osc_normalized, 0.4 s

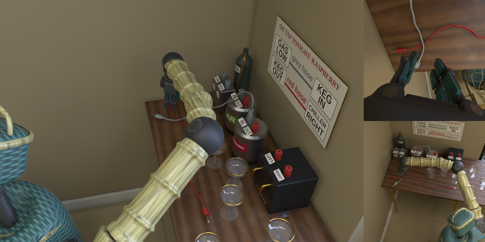R 883 84 144, 11 13 -99, -92 -36 -14, 42. Base. Camera -120 -683 1139, 61 43 -66, 58 -82 0

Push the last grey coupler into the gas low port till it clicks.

[0.025, 0.312, -0.148, 0.359, 0.267, -0.059, 0.26, 0.000, 0.000, 0.000]
